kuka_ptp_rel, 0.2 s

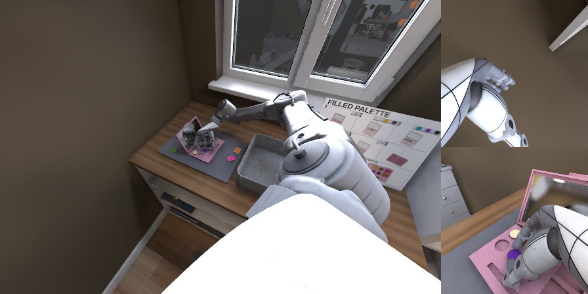R joints 40 65 -71 61 -31 65 116, 545 -365 828, -45 41 -79, 68 74 0, 10, tips 17 32 122, 19 68 124, 7 48 72, -11 45 64. L joints -2 69 56 141 -120 90 -52, 451 425 1298, 89 -39 -23, -35 -92 18, 104, tips 9 10 133, 25 -112 135, 6 -113 135, -11 -113 131. Torso joints 753. Base. Head -44 48. Camera 110 -54 1450, 48 -46 -75, -69 -72 0

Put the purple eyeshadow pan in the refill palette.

R: GRIP(11.5)
R: SET_thumb({thumb_x -0.1, thumb_y -1.1, thumb_z 0.1})
R: SET_index({index_x -0.1, index_y 2.0, index_z 0.0})
R: SET_middle({middle_x 0.0, middle_y 0.1, middle_z 1.3})
R: SET_ring({ring_x 0.0, ring_y -0.4, ring_z 1.3})
